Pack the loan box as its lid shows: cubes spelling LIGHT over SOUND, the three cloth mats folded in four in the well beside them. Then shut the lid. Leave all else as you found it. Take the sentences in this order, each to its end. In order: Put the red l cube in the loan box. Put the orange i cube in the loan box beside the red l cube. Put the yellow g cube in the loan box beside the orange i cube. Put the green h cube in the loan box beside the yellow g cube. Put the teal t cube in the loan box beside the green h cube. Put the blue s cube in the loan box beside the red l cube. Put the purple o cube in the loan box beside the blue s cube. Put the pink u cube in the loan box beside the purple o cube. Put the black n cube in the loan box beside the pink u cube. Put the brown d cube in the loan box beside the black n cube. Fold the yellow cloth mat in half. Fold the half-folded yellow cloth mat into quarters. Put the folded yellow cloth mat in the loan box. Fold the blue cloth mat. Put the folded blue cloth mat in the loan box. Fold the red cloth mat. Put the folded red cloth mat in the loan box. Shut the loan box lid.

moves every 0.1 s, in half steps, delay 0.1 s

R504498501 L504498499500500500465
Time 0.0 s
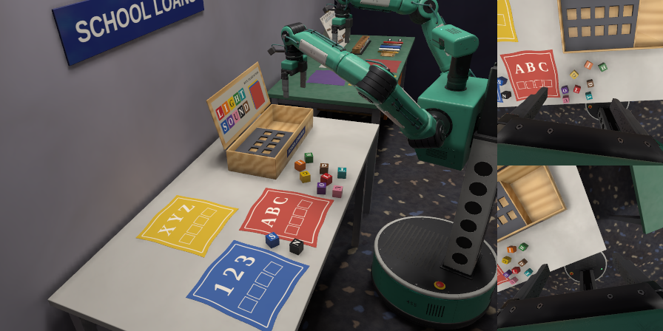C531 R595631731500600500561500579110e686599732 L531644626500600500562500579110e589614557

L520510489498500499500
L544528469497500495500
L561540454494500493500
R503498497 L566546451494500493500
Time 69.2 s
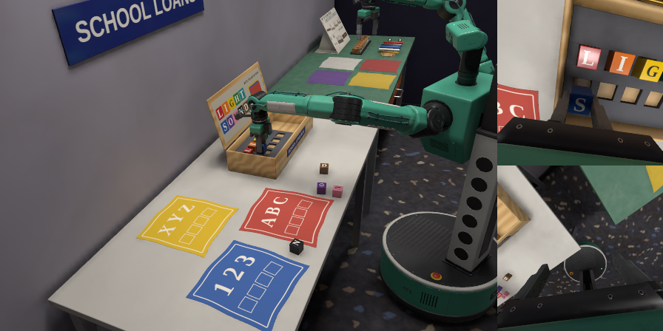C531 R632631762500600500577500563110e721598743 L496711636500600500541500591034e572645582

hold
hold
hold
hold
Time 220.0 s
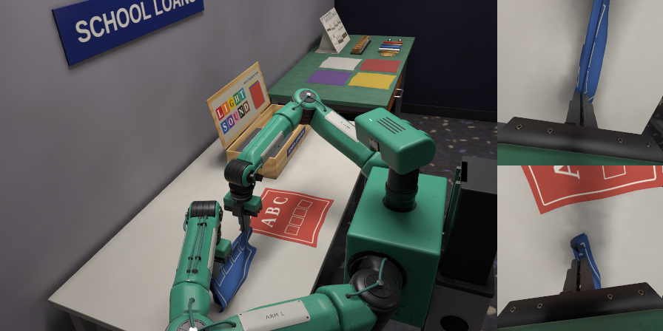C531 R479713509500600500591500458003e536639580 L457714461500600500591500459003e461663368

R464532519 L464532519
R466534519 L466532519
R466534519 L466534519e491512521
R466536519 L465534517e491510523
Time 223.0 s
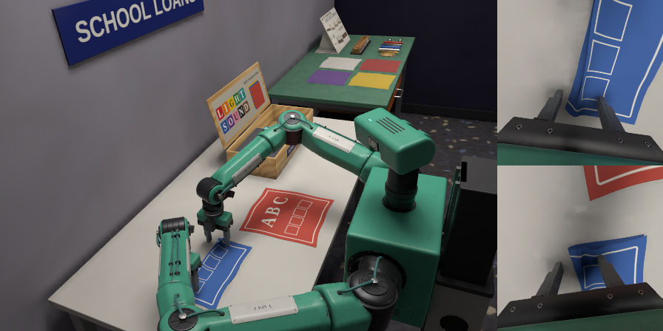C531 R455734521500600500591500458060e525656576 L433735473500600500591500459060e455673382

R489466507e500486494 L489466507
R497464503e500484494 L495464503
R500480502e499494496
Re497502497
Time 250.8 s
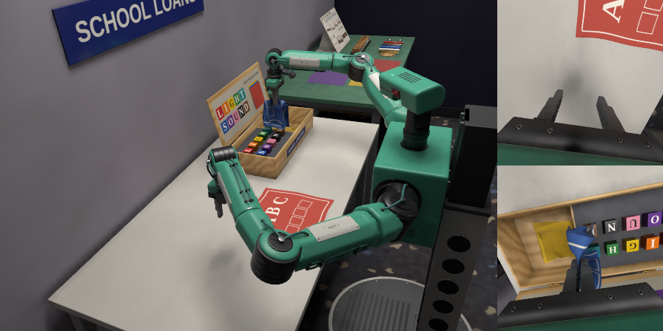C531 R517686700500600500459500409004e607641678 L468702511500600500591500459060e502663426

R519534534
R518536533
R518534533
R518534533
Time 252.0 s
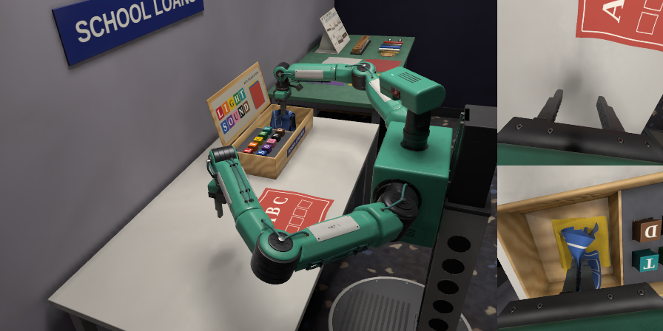C531 R527710721500600499459500409004e613654685 L469702511500600500591500459060e502663426

R515536529
R515538529
R515538527e496536507
R515536527e498536507
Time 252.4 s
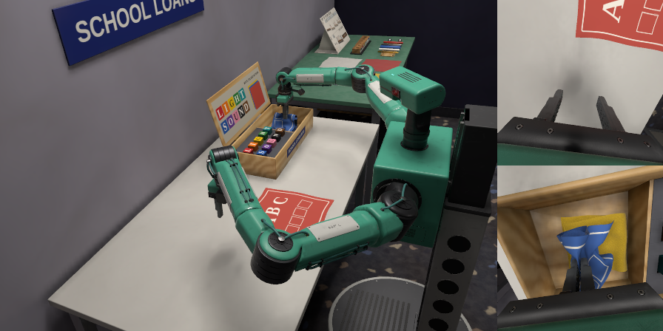C531 R530718728500600499459499409004e613657686 L469702511500600500591500459060e502663426

R517540529
R515534525
R510522516
hold
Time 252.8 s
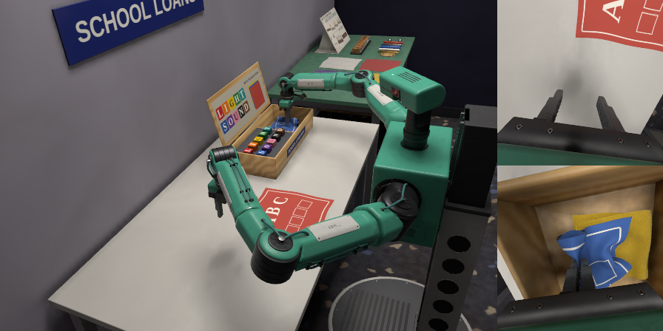C531 R533727734500600499459499409004e613663687 L469702511500600500591500459060e502663426

hold
hold
hold
R501498498
R501498496
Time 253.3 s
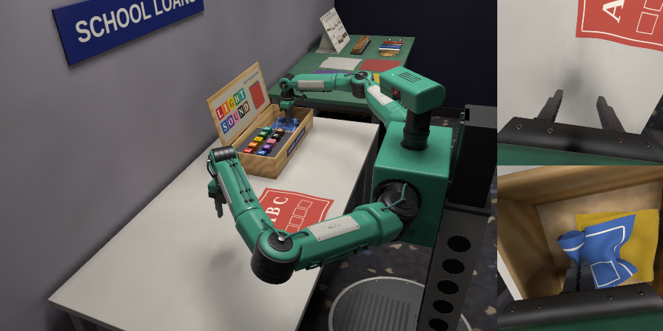C531 R533727735500600500459500409004e613664687 L469702511500600500591500459060e502663426

hold
hold
hold
R497472486
R490446476
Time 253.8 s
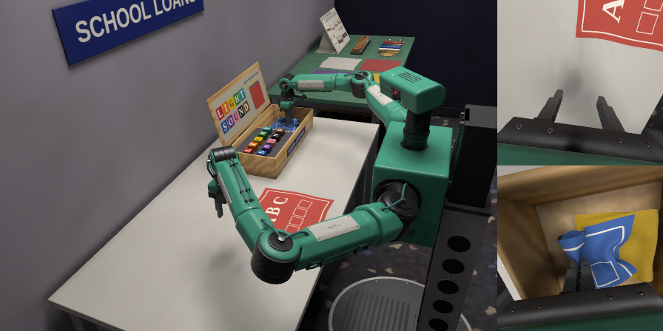C531 R533727734500600500459500409004e613664687 L469702511500600500591500459060e502663426

R488432470
R488434470
R488436468
R485440467
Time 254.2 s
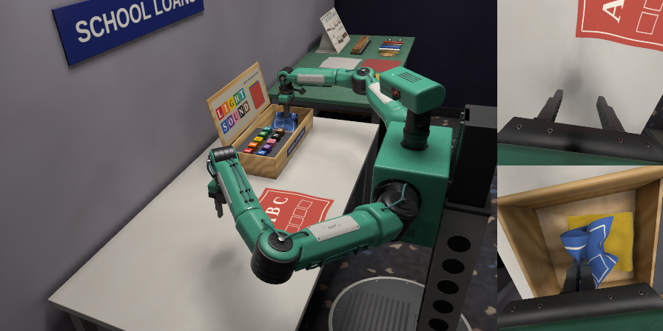C531 R531716729500600500459500409004e613659686 L469702511500600500591500459060e502663426

R485440467
R487440464
R487442464
R485442463e482470486
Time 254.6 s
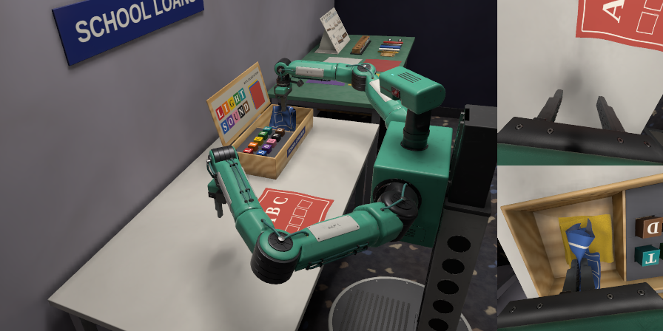C531 R527703722500600500459500409004e613654685 L468702511500600500591500459060e502663426

R484444461
R482446459
R481450455
R480456451
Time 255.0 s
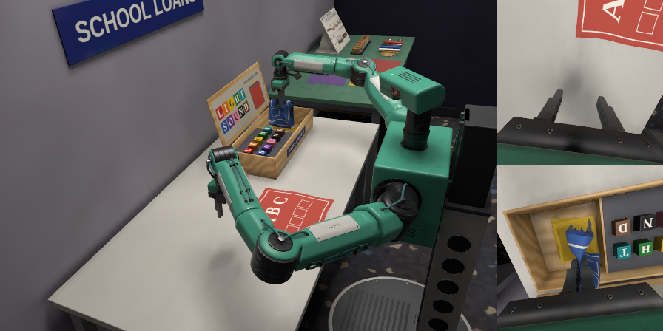C531 R524692714500600500459500409004e610648682 L469702511500600500591500459060e502663426

R479464448
R478474444
R475484440
R475490442
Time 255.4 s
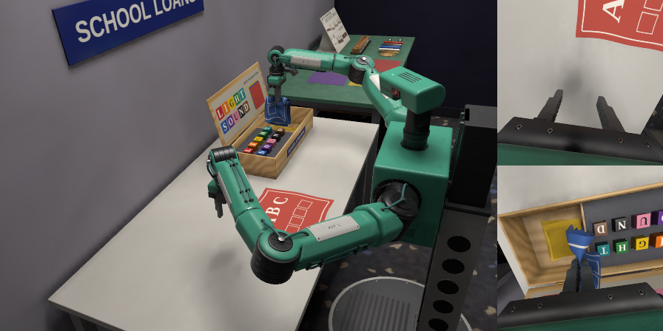C531 R519684704500600500459500409004e608644680 L469702511500600500591500459060e502663426

R485494463
hold
hold
hold
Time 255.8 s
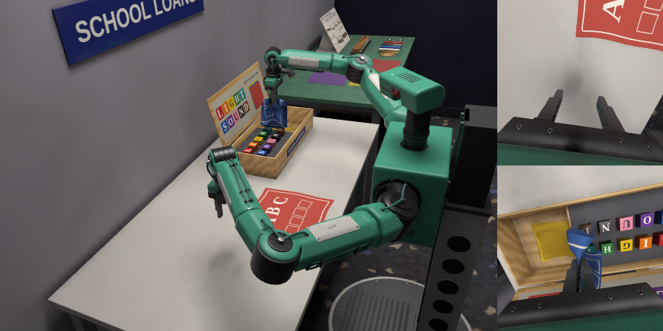C531 R515683695500600500459500409004e606642678 L468702511500600500591500459060e502663426

hold
R501498498
hold
hold
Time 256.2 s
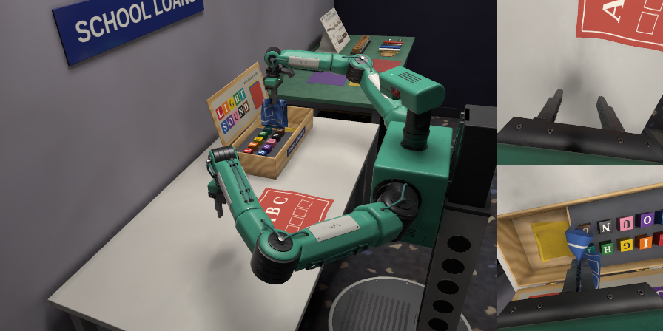C531 R515683696500600500459500409004e606642678 L468702511500600500591500459060e502663426

R505516505
R506532509e501510504
R507542513e501512506
R509540512
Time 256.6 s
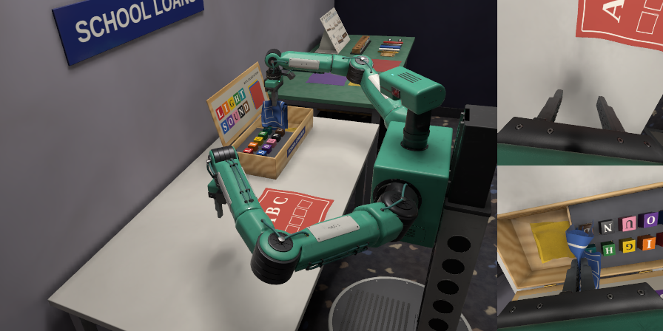C531 R516687697500600500459500409004e606644679 L469702511500600500591500459060e502663426

R510540514
R510536514
R510534516
R514534521
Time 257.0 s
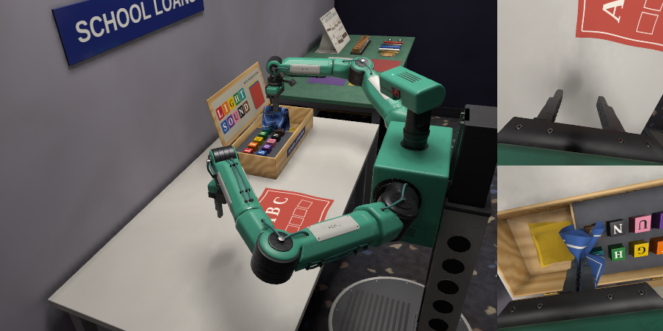C531 R517695700500600500459500409004e608647681 L469702511500600500591500459060e502663426

R515530525
R515526529
R518524531
R518522533
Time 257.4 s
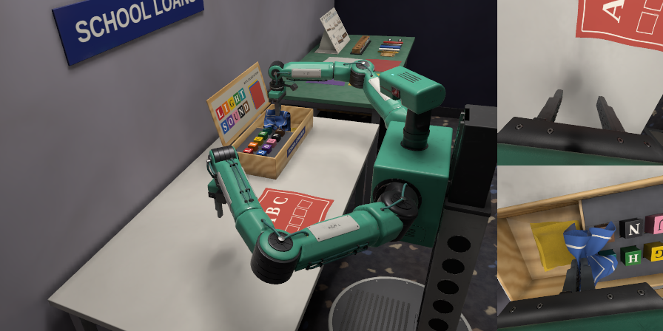C531 R519702705500600500459500409004e610650683 L469702511500600500591500459060e502663426

R516520533
R516522533
R518524531
R518526531
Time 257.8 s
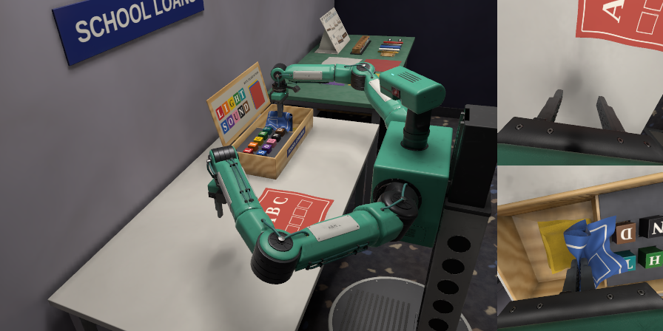C531 R523708712500600499459499409004e611654684 L469702511500600500591500459060e502663426

R515526529
R515526529
R515524527
R517526529
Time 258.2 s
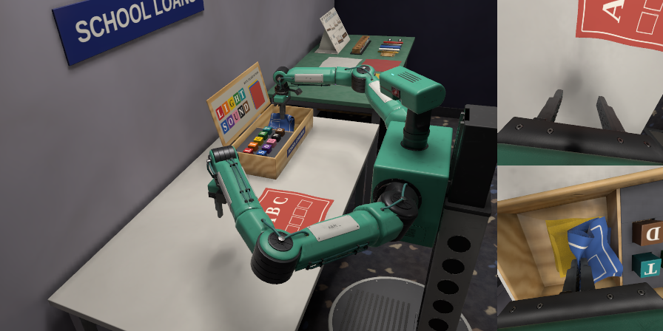C531 R526713719500600500459500409004e613657686 L469702511500600500591500459060e502663426

R517528527
R515530527
R513530526e492512500
R515530525e492510500
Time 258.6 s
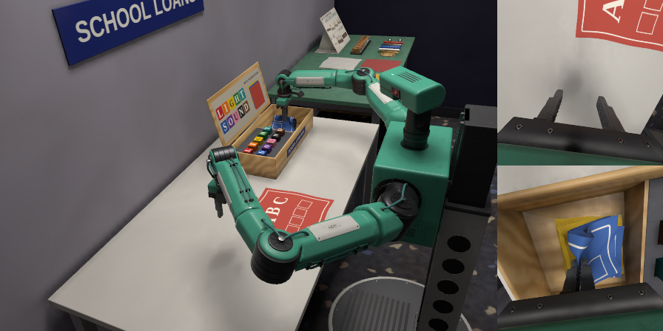C531 R529720725500600499459499409004e613660687 L469702511500600500591500459060e502663426

R515526525
R514526523
R510516514
R503506505
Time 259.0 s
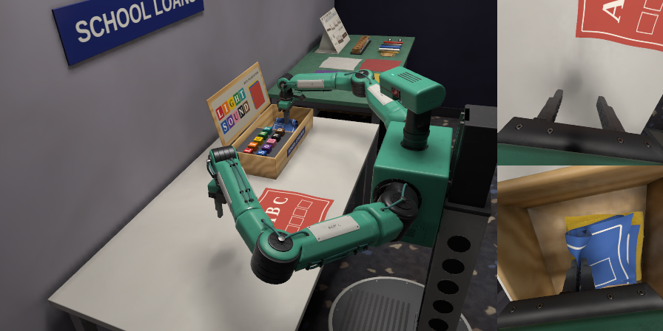C531 R531726731500600499459499409004e613663687 L469702511500600500591500459060e502663426

hold
R501496498
hold
hold
